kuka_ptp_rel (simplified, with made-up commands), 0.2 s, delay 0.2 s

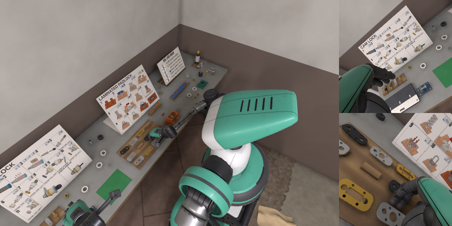R joints 68 33 -91 109 22 -77 85, 477 -30 22, 4 -1 -100, 100 0 4, 40, tips 15 19 124, 24 74 125, 6 74 125, -10 40 67, -21 39 60. L joints -1 67 63 114 81 -111 3, 328 498 381, 0 0 -100, -100 0 0, 96, tips 15 12 123, 21 -106 124, 4 -106 125, -13 -107 122, -28 -104 102. Torso joints 253. Base. Camera 12 469 1127, 37 -52 -77, -82 -57 0

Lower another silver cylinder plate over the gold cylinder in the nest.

R: GRIP(24.2)
R: SET_thumb({thumb_x 0.0, thumb_y 2.5, thumb_z 0.1})
R: SET_index({index_x 0.0, index_y -4.1, index_z 0.0})
R: SET_middle({middle_x 0.0, middle_y -4.2, middle_z 0.0})
